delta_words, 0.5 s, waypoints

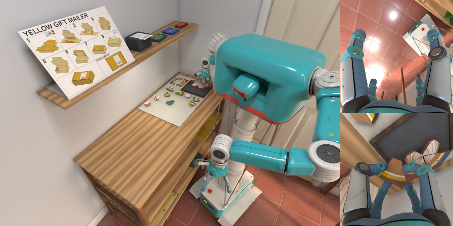R 243 846 1332, 3 98 19, 35 -19 92, 46, tips 0 -29 123, 23 0 123, 0 30 123, -22 0 122. L 158 755 420, 0 100 0, -64 0 77, 126, tips 0 73 123, 73 0 123, 0 -73 123, -73 0 123. Base. Camera 1797, -3 66 75, 100 5 0

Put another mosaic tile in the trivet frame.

R right 32 down 59 away 41 tipaway 3 cw 20 tipleft 4 close 15t500518492i480495491m499480493r522495489 L up 1 B500500500
